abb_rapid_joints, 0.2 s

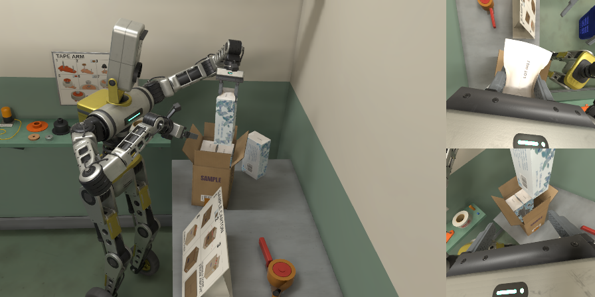R joints 92 43 -67 126 104 -54 3, 335 26 465, 9 82 -57, 99 -11 0, 110. L joints 116 53 -73 89 119 -107 -21, 420 231 549, 12 -35 -93, -94 -34 0, 50. Torso joints 477. Base. Camera 1122 -1228 1400, -36 74 -56, 88 47 7
T_ROB_R: MoveAbsJ [92.1,43.2,-66.6,126.4,103.6,-53.7,3.3], vmax, fine, tool0;
T_ROB_R: g_MoveTo 110.0;
T_ROB_L: MoveAbsJ [116.4,53.0,-72.8,88.8,118.6,-107.4,-20.6], vmax, fine, tool0;
T_ROB_L: g_MoveTo 49.8;
Set_torso [476.8];
Set_base [0.0,0.0,0.0];

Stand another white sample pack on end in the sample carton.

T_ROB_L: MoveAbsJ [116.5,53.0,-72.8,88.8,118.7,-107.4,-20.6], vmax, fine, tool0;
T_ROB_L: g_MoveTo 48.2;
